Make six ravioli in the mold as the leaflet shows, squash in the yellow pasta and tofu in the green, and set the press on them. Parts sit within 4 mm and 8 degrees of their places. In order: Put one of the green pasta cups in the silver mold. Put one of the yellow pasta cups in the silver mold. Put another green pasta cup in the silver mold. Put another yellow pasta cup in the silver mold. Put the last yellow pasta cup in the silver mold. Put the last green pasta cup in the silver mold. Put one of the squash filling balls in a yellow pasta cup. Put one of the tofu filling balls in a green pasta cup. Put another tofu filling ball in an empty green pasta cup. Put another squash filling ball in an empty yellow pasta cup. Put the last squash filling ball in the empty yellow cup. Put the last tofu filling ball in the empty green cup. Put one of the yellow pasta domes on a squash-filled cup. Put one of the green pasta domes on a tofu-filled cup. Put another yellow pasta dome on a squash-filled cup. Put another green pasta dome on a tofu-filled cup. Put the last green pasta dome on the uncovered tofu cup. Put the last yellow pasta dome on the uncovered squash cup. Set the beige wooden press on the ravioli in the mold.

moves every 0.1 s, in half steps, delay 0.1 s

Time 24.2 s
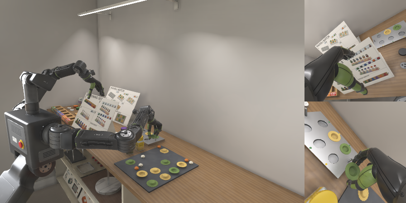C515 R498649578501600499551500586051t515512624i524578625m506578626r490541563l479540557e469616485 L405589592500600500441500419096t515512623i521394624m504394625r487393622l472396602e323562602

R432498587500470500500
R433510584500470500500
R440520577500472500500
R459532550503478501500
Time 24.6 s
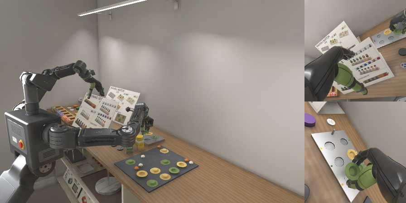C515 R484651596501600499530501595051t515512624i524578625m506578626r490541563l479540557e467618501 L405588592500600500441500419096t515512623i521394624m504394625r487393622l472396602e323561602

R479538523503484501500
R493524504
R497506499500498500500
hold
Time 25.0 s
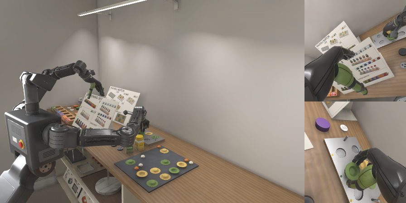C515 R480657601501600500521500598051t515512624i524578625m506578626r490541563l479540557e467621502 L406588592500600500441500419096t515512623i521394624m504394625r487393622l472396602e323561602

hold
R497506502502498499500
R495516503
R497514502500498500500
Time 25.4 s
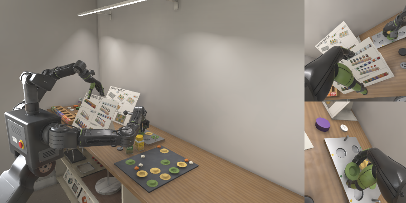C515 R480658602501600500519500598051t515512624i524578625m506578626r490541563l479540557e466622502 L405588592500600500441500419096t515512623i521394624m504394625r487393622l472396602e323561602

R498506501t500503500i500499500r500500499
R497502499t500501500m500499500
R496498498t500499500i500501500m500501500r500500501
R496480498t500497500i500503500m500504500r500500501
